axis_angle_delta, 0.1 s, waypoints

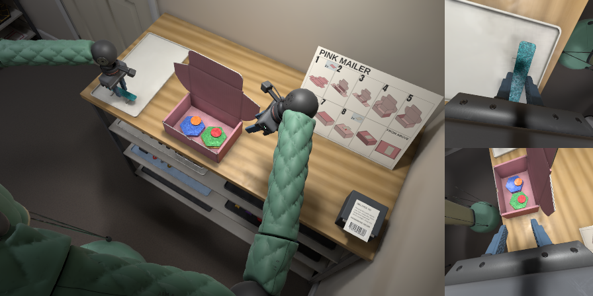R 741 -410 228, -3 57 -82, 100 -2 -6, 50. L 698 171 48, 0 0 -100, -100 -4 0, 27. Base. Camera 216 -646 1095, 40 28 -87, 54 -84 -2

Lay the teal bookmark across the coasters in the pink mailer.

right position: 0.0 -0.1 0.0
left position: 0.3 -2.2 1.6; rotation: -0.19 -0.86 0.48 0.2; gripper: 1.9
base: 0.0 0.0 0.0
